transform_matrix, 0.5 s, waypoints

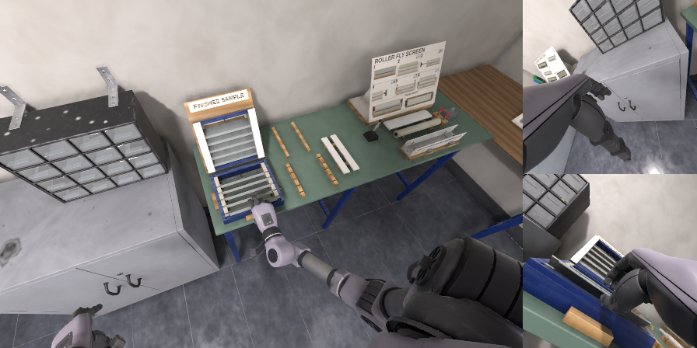R 478 -306 66, 68 -35 -64, 58 -27 77, 18, tips 16 30 123, 22 64 126, 5 63 125, -11 40 66, -27 38 59. L 470 221 217, 0 0 -100, -100 0 0, 96, tips 15 12 123, 26 -105 124, 5 -106 125, -16 -106 122, -40 -102 103. Base. Head -48 58. Camera 207 -51 888, 36 -39 -85, -74 -67 0
right matrix: 0.441 0.584 0.682 0.478 0.897 -0.268 -0.351 -0.306 -0.022 0.766 -0.642 0.066; gripper: 0.018; thumb: 0.016 0.030 0.123; index: 0.022 0.064 0.126; middle: 0.005 0.063 0.125; ring: -0.011 0.040 0.066; little: -0.027 0.038 0.059
left matrix: 0.000 -1.000 0.001 0.470 -1.000 0.000 -0.001 0.221 0.001 -0.001 -1.000 0.217; gripper: 0.096; thumb: 0.015 0.012 0.123; index: 0.026 -0.105 0.124; middle: 0.005 -0.106 0.125; ring: -0.016 -0.106 0.122; little: -0.040 -0.102 0.103
base: 0.000 0.000 0.000
head: -0.838 1.013

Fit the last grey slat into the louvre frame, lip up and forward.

right matrix: 0.596 0.601 0.533 0.451 0.803 -0.456 -0.384 -0.343 0.012 0.657 -0.754 0.085; gripper: 0.030; thumb: 0.014 0.022 0.125; index: 0.022 0.064 0.125; middle: 0.005 0.063 0.126
left matrix: 0.000 -1.000 0.000 0.469 -1.000 0.000 0.000 0.222 0.000 0.000 -1.000 0.217
head: -0.836 1.013
